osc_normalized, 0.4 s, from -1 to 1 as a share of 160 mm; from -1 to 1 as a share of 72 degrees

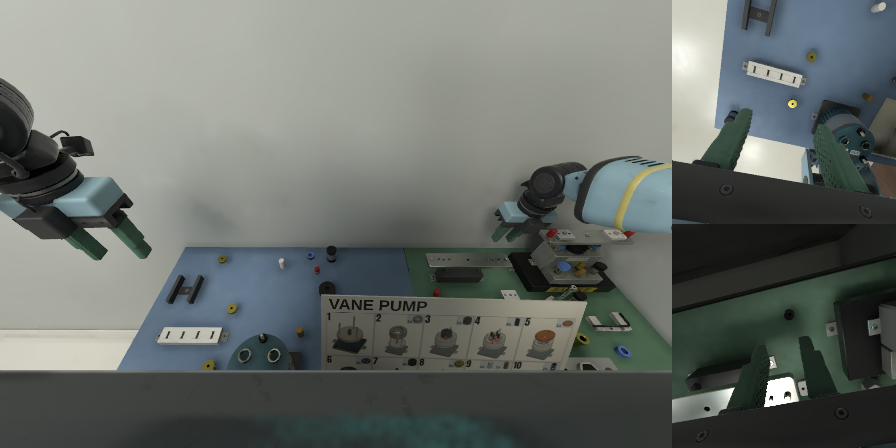R 532 -466 118, 11 0 -99, -1 -100 0, 30. L 325 338 325, 0 -1 -100, 3 -100 1, 60. Base. Head 0 46. Camera 93 0 623, 70 0 -72, 0 -100 0

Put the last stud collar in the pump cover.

[0.058, -0.027, -0.181, 0.000, 0.000, 0.000, 0.46, 0.000, 0.000, 0.000, 0.000, 0.000, 0.000, -0.10, 0.000, 0.000, 0.000, 0.000, 0.000]
